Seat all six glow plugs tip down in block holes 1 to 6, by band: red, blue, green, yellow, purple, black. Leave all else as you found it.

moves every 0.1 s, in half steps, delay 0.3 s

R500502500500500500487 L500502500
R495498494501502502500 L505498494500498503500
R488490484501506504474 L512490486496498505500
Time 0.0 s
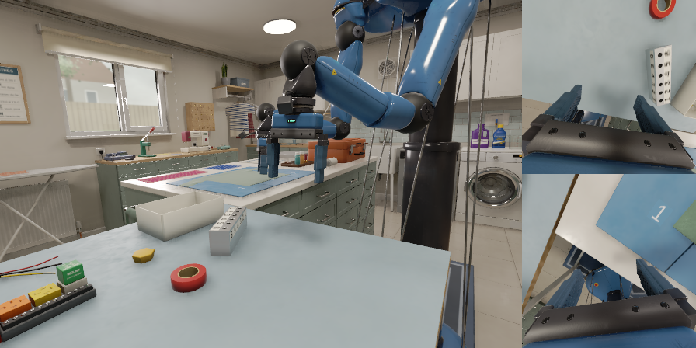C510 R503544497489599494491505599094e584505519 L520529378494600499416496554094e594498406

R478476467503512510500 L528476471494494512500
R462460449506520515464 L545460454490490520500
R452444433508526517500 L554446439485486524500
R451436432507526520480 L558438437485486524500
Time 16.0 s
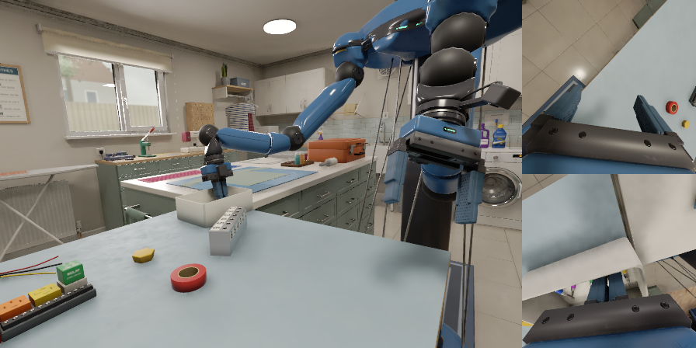C510 R469561455516597482576499565009e533513496 L561534333469587462405470510094e614540400

R507424452504488529500
R509438446502486533500 L502502499
R510452447502488533500
R509468448502488533500
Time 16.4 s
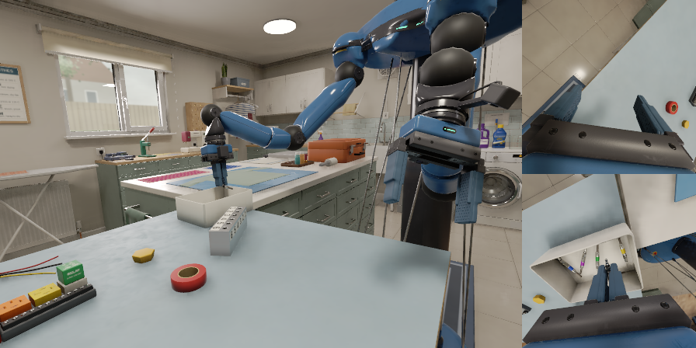C510 R469544451507598483573506568009e534513493 L561534333469587462405470510094e614540400

R506480448502486533500
R509494448502486533500
R509500448504488535500
R509502448505488534500
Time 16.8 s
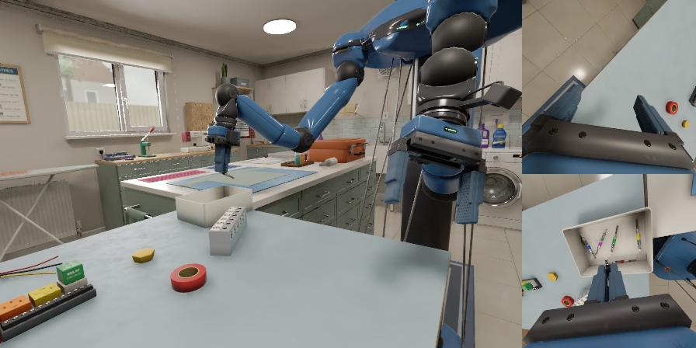C510 R471533439484597485563522575009e540515486 L561534332469587462405470510094e614540400

R509500446505488534500
R510502447505486534500
R509502448506486535500
R509502448506488535500
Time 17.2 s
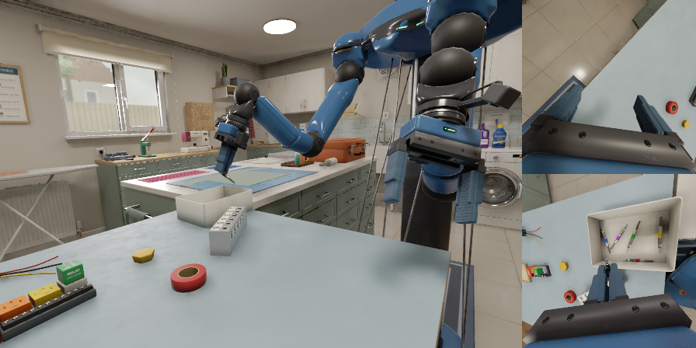C510 R473531428461591485548534581009e548519482 L561534333469587462405470510094e614540400

R509500448505488534500
R509502448508486534500
R509502448510486533500
R509500448511486532500
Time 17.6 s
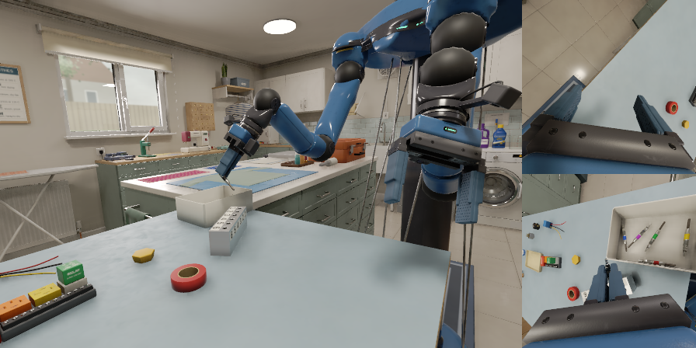C510 R475531416440579484530540587009e557523479 L561534332469587462405470510094e614540400

R509500448511486532500
R510502447514486532500
R510502447516486531500
R510502447514486529500
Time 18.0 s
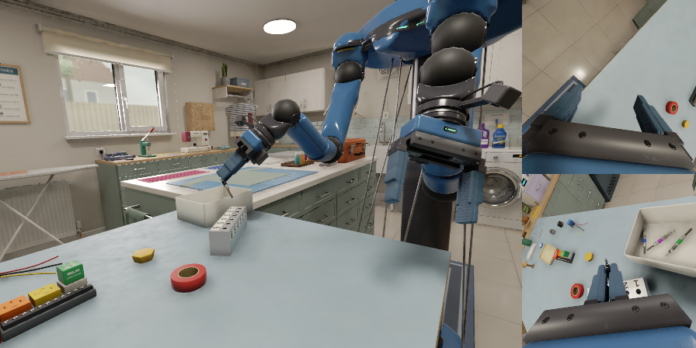C510 R477531405424563482510538592009e564524476 L561534332469587462405470510094e614540400

R510506447516486528500
R509512448518484527500
R510516447518484527500
R510518447519484526500
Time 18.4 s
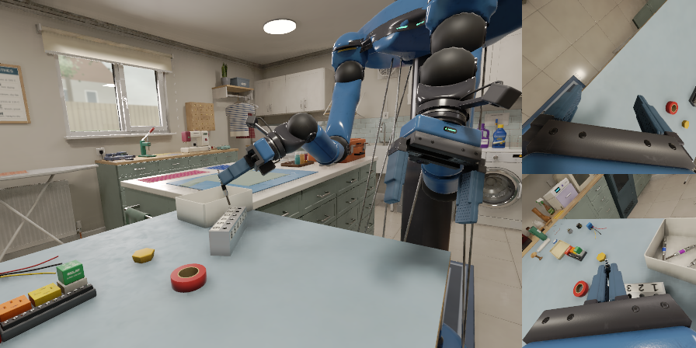C510 R479531393414546480493527596009e568524472 L561534332469587462405470510094e614540400

R510518450521484524500
R508514464516488518500
R506510478508492511500
R502504489
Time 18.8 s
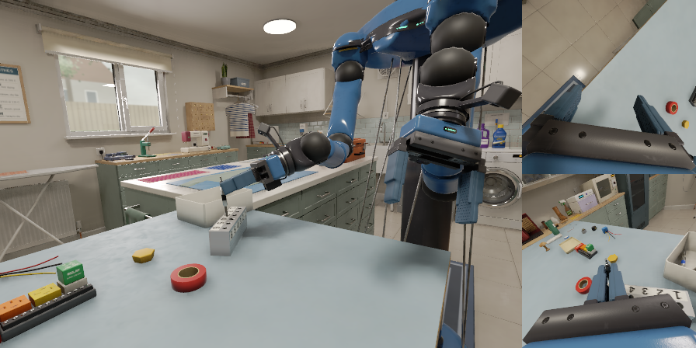C510 R481534381408531475477510597009e569521468 L561534332469587462405470510094e614540400

R500502497500498500500
hold
hold
R498508501
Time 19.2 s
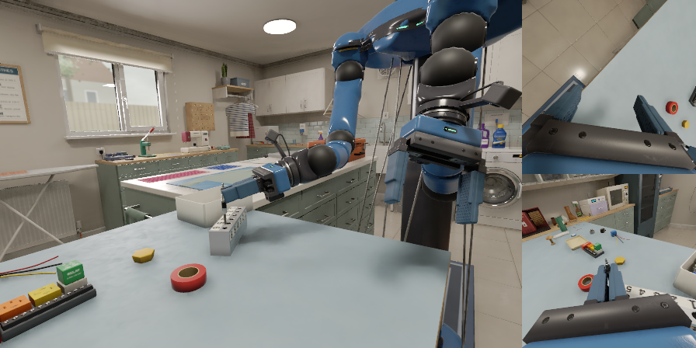C510 R482536375407524472471500596009e570518465 L561534332469587462405470510094e614540400

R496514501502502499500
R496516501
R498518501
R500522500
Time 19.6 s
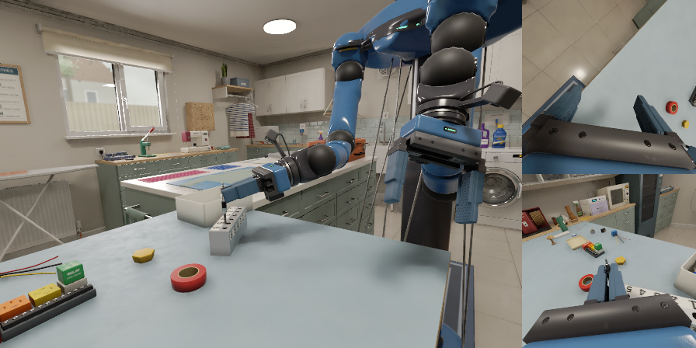C510 R482536375408525471470500595009e569519465 L561534332469587462405470510094e614540400

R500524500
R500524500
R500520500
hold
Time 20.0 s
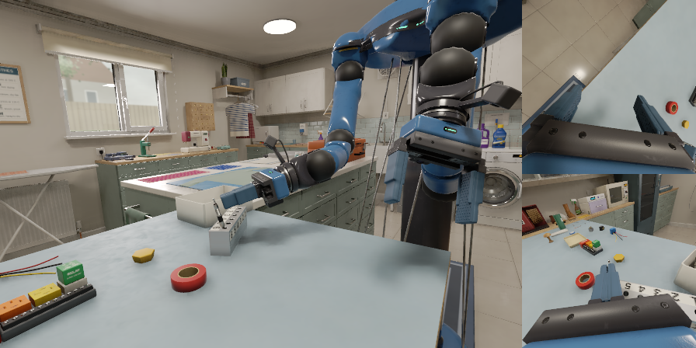C510 R481540376407525472471500596000e569518464 L561534332469587462405470510094e614540400

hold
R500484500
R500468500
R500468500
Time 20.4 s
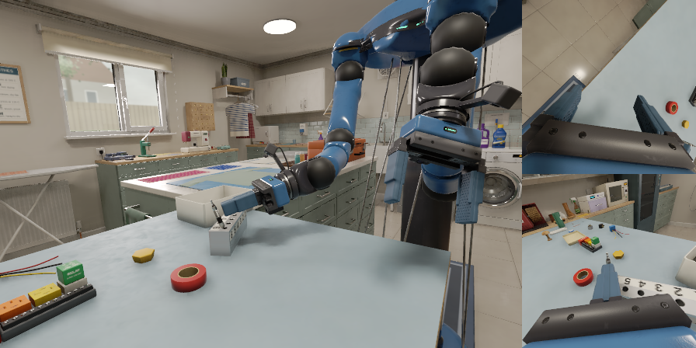C510 R481543376407525472471500596000e569517464 L561534332469587462405470510094e614540400

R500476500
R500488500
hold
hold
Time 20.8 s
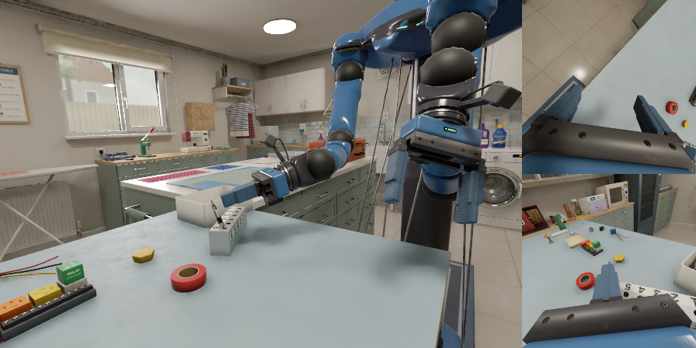C510 R481538376407525472471500596000e569518465 L561534332469587462405470510094e614540400

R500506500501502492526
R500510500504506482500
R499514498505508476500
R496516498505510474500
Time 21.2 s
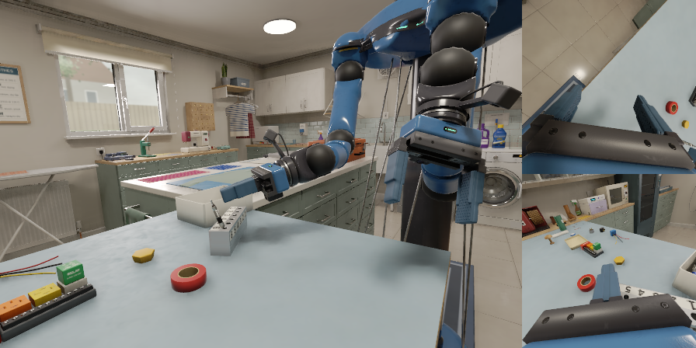C510 R481536376407525472471500596000e569518465 L561534332469587462405470510094e614540400

R493518498505510474500
R493518498505508476500
R492520499502504483500
R488518497502504489500
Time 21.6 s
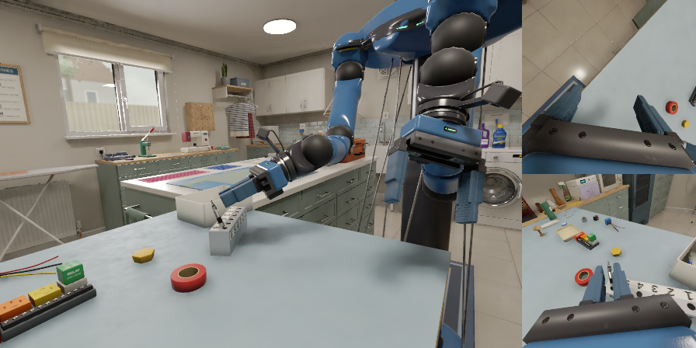C510 R481538376411541478477501597025e567514461 L561534333469587462405470510094e614540400

R486516498
R488512497500500497500
R490512497
R490508497
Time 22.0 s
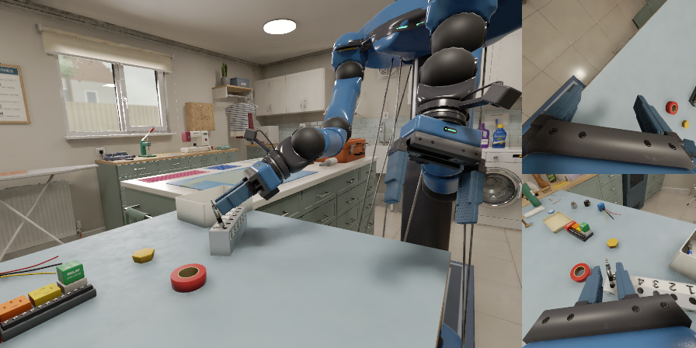C510 R479542375417553483481501598026e563507456 L561534332469587462405470510094e614540400

hold
hold
hold
R502502499500500500474
